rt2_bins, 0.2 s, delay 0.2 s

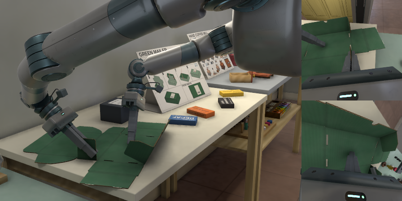R 567 43 795, -23 37 -90, -49 75 43, 0. L 561 211 809, -61 -38 -69, -53 85 0, 2. Base. Camera -336 817 1278, 69 -67 -27, -70 -72 -2

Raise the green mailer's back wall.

0 128 128 128 128 128 128 255 125 126 130 144 102 127 255 128 128 128
